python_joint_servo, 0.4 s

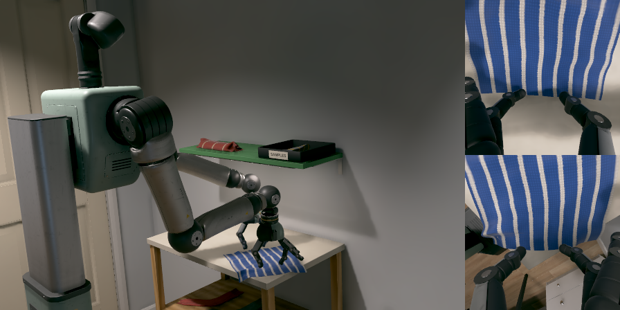R joints 12 -2 -5 87 15 -98 21, 542 -196 42, 3 5 -100, 86 -51 0, 55, tips 0 -37 145, 23 103 129, 0 36 146, -23 101 131. L joints 55 -15 -13 13 -21 -70 12, 646 -11 31, -6 -7 -100, -88 47 2, 55, tips 0 37 145, 23 -103 129, 0 -35 147, -23 -100 131. Torso joints 845. Base. Camera -576 -1282 701, 66 73 -18, 74 -67 -6
right.servo_j([0.215, -0.034, -0.090, 1.523, 0.264, -1.706, 0.364])
right.gripper.move(0.055)
right.move_thumb(0.000, -0.037, 0.145)
right.move_index(0.023, 0.103, 0.129)
right.move_middle(0.000, 0.036, 0.146)
right.move_ring(-0.023, 0.101, 0.131)
left.servo_j([0.966, -0.269, -0.229, 0.232, -0.369, -1.228, 0.211])
left.gripper.move(0.055)
left.move_thumb(0.000, 0.037, 0.145)
left.move_index(0.023, -0.103, 0.129)
left.move_middle(0.000, -0.035, 0.147)
left.move_ring(-0.023, -0.100, 0.131)
torso.move(0.845)
base.move(0.000, 0.000, 0.000)

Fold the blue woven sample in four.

right.servo_j([0.226, -0.017, -0.106, 1.594, 0.259, -1.789, 0.385])
right.move_thumb(0.000, -0.038, 0.145)
right.move_index(0.023, 0.102, 0.129)
right.move_ring(-0.023, 0.103, 0.128)
left.servo_j([0.903, -0.232, -0.224, 0.450, -0.609, -1.366, 0.430])
left.move_ring(-0.023, -0.104, 0.128)
torso.move(0.815)
